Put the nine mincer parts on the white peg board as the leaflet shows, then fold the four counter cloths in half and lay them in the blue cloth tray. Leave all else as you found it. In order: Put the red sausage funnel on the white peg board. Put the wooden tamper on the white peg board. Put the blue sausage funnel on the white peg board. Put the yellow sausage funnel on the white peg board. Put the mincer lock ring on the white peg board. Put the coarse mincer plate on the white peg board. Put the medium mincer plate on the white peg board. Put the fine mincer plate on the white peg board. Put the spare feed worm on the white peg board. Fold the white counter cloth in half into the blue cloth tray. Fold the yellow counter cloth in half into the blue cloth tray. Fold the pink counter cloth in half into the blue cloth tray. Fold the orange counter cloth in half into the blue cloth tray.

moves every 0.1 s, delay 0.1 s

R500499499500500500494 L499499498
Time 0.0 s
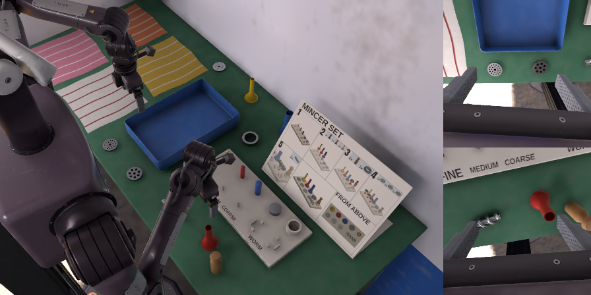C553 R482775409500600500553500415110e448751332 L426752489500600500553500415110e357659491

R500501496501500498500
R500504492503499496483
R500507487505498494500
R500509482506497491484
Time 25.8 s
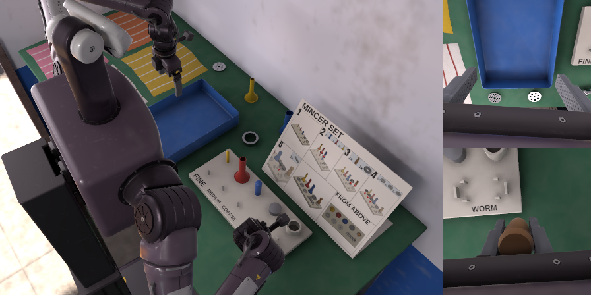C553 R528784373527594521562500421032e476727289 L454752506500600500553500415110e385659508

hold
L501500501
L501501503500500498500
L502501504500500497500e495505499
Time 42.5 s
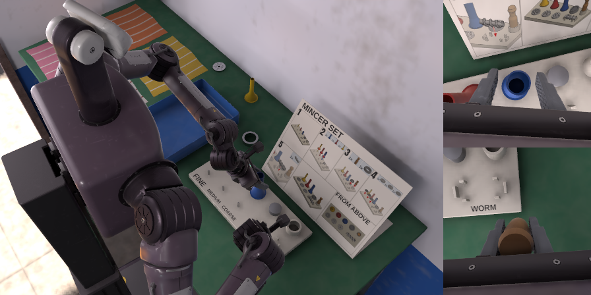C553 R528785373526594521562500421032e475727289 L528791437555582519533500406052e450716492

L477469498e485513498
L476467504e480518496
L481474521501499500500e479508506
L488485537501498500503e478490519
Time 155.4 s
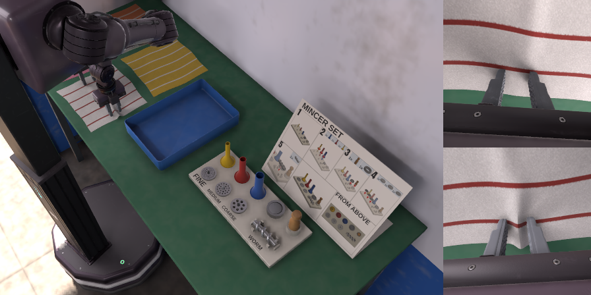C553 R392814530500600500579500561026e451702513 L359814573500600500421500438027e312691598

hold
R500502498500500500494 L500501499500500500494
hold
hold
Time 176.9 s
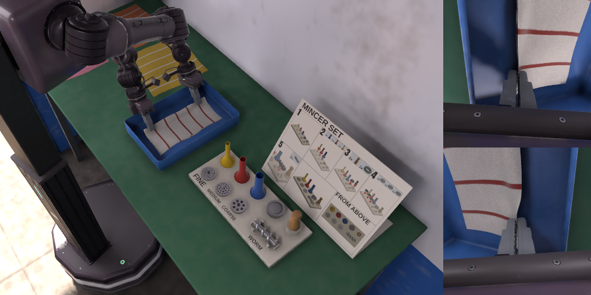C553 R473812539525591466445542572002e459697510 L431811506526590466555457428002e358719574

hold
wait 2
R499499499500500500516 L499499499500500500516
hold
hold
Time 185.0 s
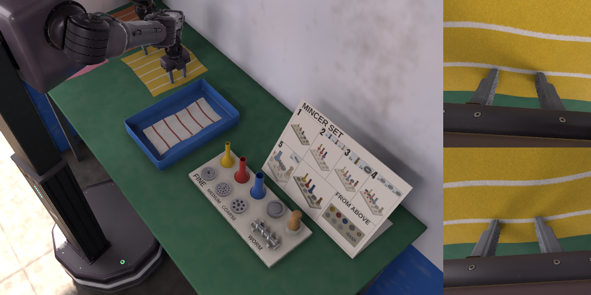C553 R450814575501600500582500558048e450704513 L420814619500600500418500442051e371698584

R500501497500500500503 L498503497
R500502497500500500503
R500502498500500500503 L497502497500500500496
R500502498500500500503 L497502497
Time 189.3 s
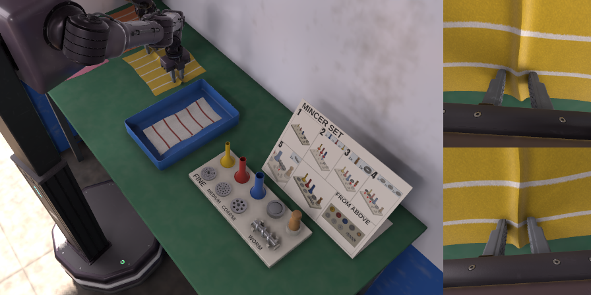C553 R450814575500600500582500558028e448704513 L420814620500600501418500442031e372699582

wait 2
R500502498500500500490 L498503497500500500490
R500501498500500500490 L498502497500500500490
R500501498500500500490 L498502497500500500490
R500502498
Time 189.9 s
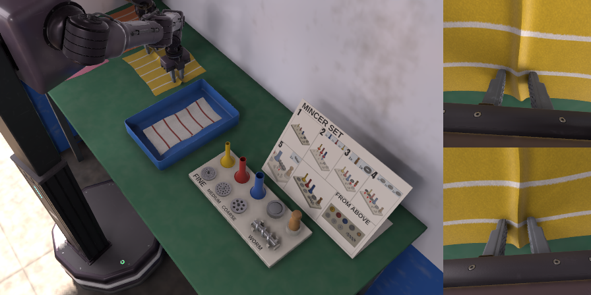C553 R450814575500600500582500558028e448704514 L420814620500600501418500442031e372699582

R500502498500500500490
R499502497500500500491 L498502497500500500490
R499502497500500500493 L498503497499500500490
R499502497500500500495 L498502498499500500493
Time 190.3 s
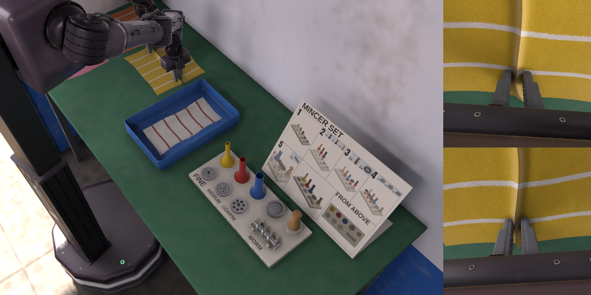C553 R451814576500600500582500558011e448704514 L420814620500600501418500442015e372699582

L498502497500500500493
L497502497
hold
hold
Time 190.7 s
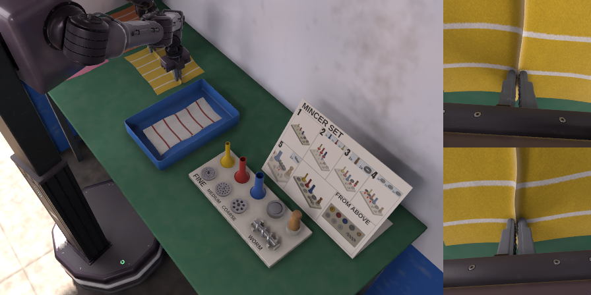C553 R451814576500600500582500558003e448704514 L420814620500600500418500442004e372699582

R500501497
hold
R500502497
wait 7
R499501497
hold
R500502497
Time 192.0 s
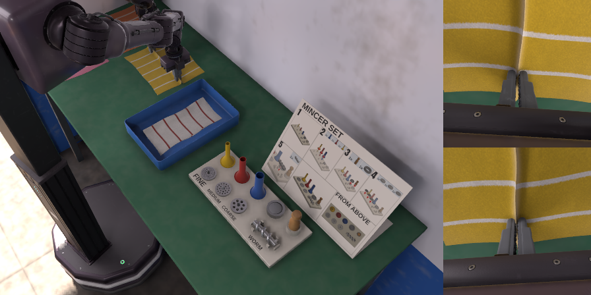C553 R451814576500600500582500558003e448704513 L420814620500600500418500442004e372699582

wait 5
L497503497
hold
L497502497
hold
hold
hold
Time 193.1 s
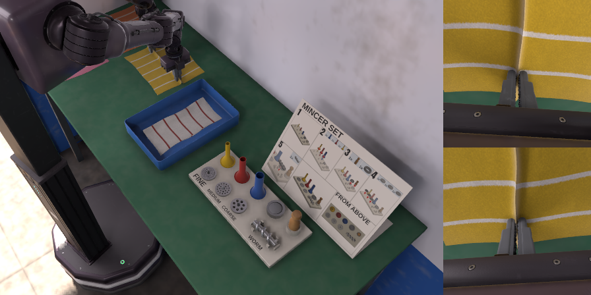C553 R451814576500600500582500558003e448704514 L420814620500600500418500442004e372699582

hold
hold
R500501497
hold
R500502497
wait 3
L497503497
hold
L497502497
hold
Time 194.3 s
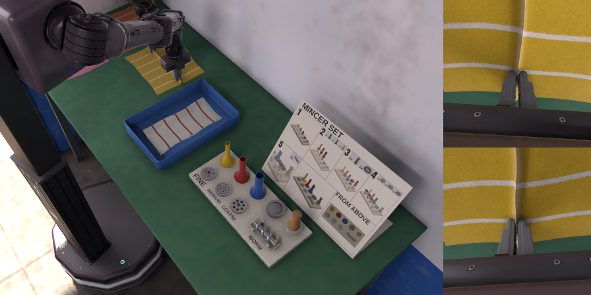C553 R451814576500600500582500558003e448704514 L420814620500600500418500442004e372699582

hold
hold
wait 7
R500499498 L499499498500500500500
hold
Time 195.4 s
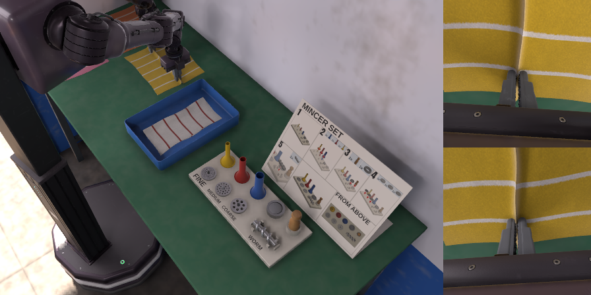C553 R451814576500600500582500558003e448704514 L420814620500600501418500442004e372699582

L499499499500500500495
hold
L499498498
hold
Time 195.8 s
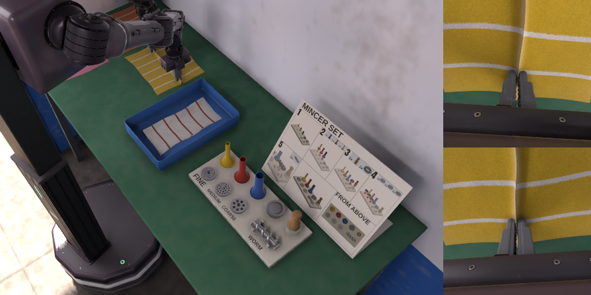C553 R451814576500600500582500558003e448704513 L420814620499600500419500442003e372699582

hold
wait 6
R499498498500500500506 L498498497500500500510
L498498497500500500507
hold
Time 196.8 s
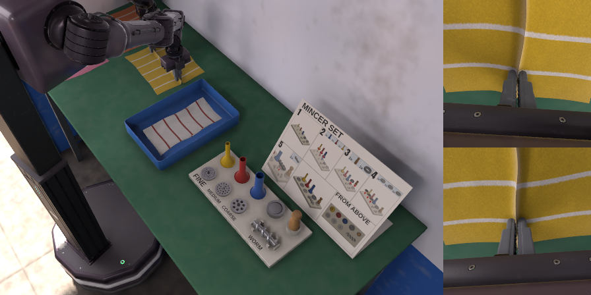C553 R451814576500600500582500558003e448704513 L420814620500600500418500442003e372699582

R499499497 L498498498
hold
hold
hold
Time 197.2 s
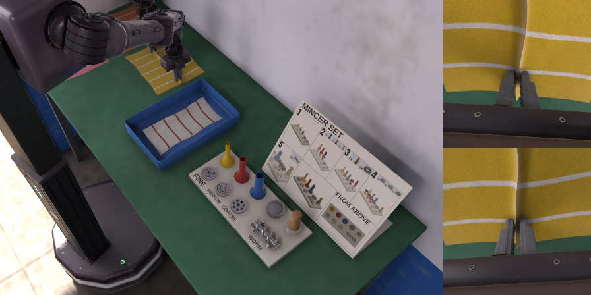C553 R451814576500600500582500558007e449704513 L420814620500600500418500442009e372699582

hold
hold
hold
L498498497
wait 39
R500499497500500500495 L498498497500500500495
hold
hold
L498498498
hold
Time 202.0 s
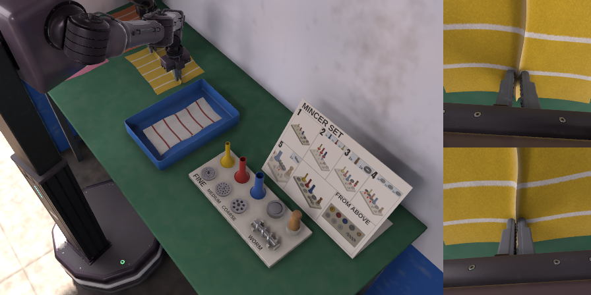C553 R451814576500600499582500558002e448704513 L420814620500600500418500442009e372699582

hold
hold
hold
hold
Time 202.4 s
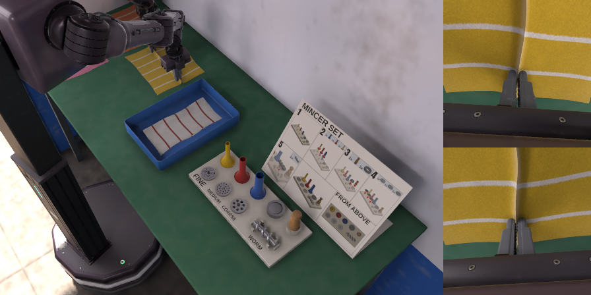C553 R451814576500600499582500558002e448704514 L421814620500600500418500442003e372699582

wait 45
R499495497501500500500 L495496496
R499490496 L494491495501500499500
R499483495501500499500 L495484496501500498500
R497477494501500498500 L496477496
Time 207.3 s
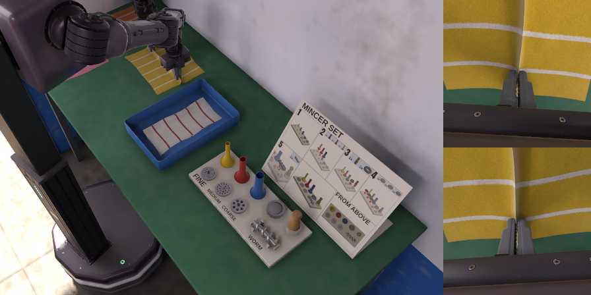C553 R451812575500600500582499558002e452703512 L420812619501600501418501442003e369696586

R498472494501500498500 L495472495501500498500
R499470494501500499500 L495469494
R499469494502500499500 L496468493501500498500
R500469492502499498500 L496469492502499498500
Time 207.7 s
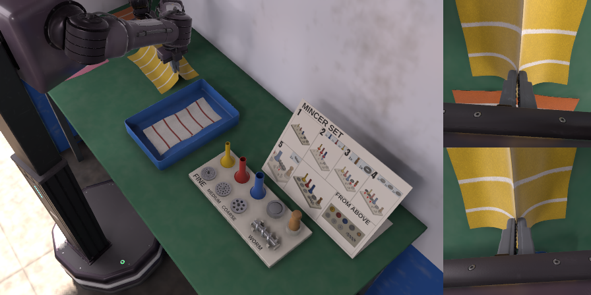C553 R450799574503600503582496558002e462698507 L418800617504600502418504442003e359687595

R501470492501498498500 L496470490502498498500
R502471491501497498500 L496471489501497498500
R502471490501496497500 L496471488501497498500
R503471490501496497500e512483494 L496471487502496498500
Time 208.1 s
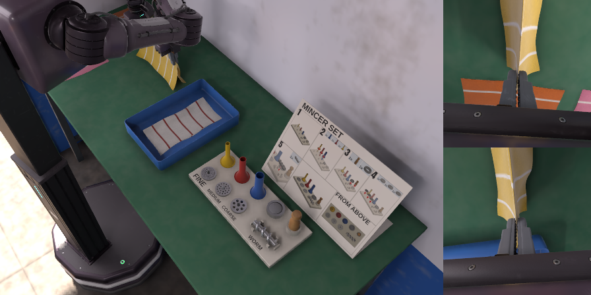C553 R450786570506600506579492561002e470693502 L417787613508600505421509440003e349679601

R503472489501496498500 L495472485502495499500
R505474489501495499500e512482492 L496474483501494499500e494487502
R508479487500492500500e512479491 L496479479500493500500
R510484485499490500500e511482490 L496484474499491502500
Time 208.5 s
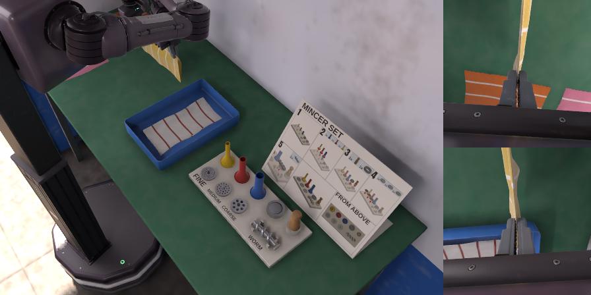C553 R452774566508599509574488566002e476685498 L415775606510599508426513434003e343673603

R512489484498489501500e510488488 L497489470499489502500
R514492484498489502500e509488488 L497492469498488502500
R513495484497488502500e508486489 L497495467497488503500
R513496485497488502500e506488492 L498497467497487503500
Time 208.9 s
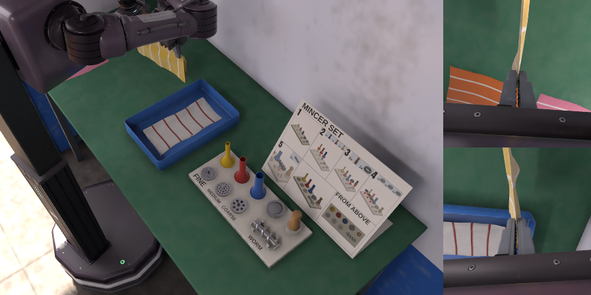C553 R458770560505600507562491578002e482678492 L415770594506600507438509422003e343671603

R512497485497488502500e505492492 L497498467497487503500
R512498486497487502500 L498498467497488503500
R512498487497488501500 L499499467497488502500e514503496
R512498486496488501500 L499499467496488502500e518496495
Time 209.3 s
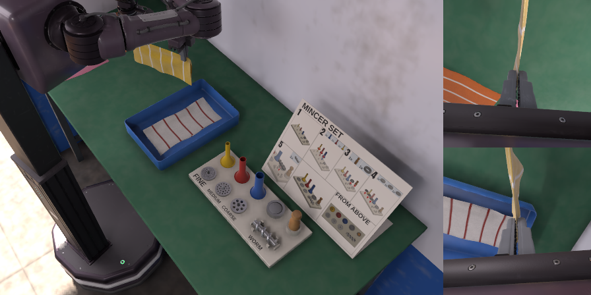C553 R463769554501600503546497589002e484674487 L414769579502600503454503412003e348673602

R510498487496488501500 L500499467496488502500
R510498488497488501500 L500499467496488502500
R510498488497488501500 L501499466496488502500e519499493
R510499488496489500500e500490503 L501499466496489502500e520496492
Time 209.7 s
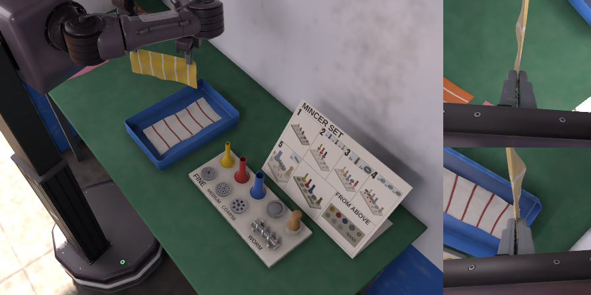C553 R468768549498600498529502596002e486672484 L415768565500600497471497404003e354674600

R510499487496489500500e498486506 L502499467496489502500e517502493
R509498488496489500500 L503499467496489502500
R509498489496489500500 L504499467496489501500
R510499489496489500500 L505500466495489501500
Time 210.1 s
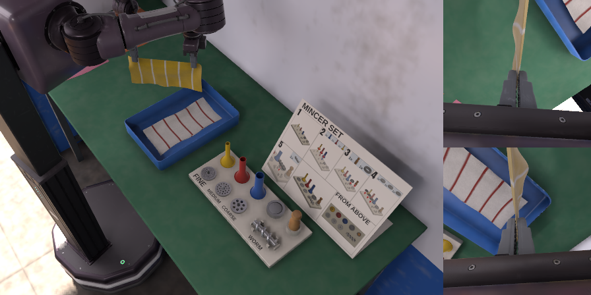C553 R472768544498600492512508599002e486667484 L418768551499600492487492401003e361674597

R510499488496489500500e497491506 L506500466495489501500e509508495
R510500488495489499500e496486510 L507500467495489501500
R509499489496489499500 L508501467495490501500
R509499489496490499500 L508501468495490500500
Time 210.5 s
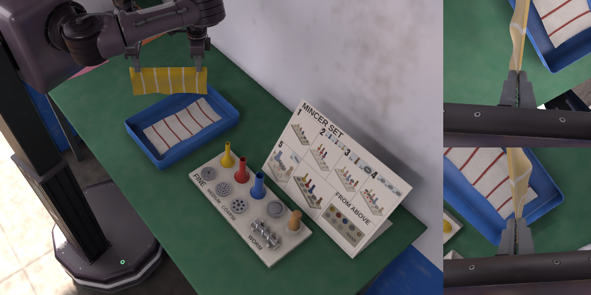C553 R476768539500599485496515599002e486663485 L422768537501599485504485401003e367678594

R509500488495490499500 L509501467495490500500
R509500488495490499500 L510500468495490500500
R509500488496490498500 L510500468495490499500
R508499488496490498500 L510501467495491499500
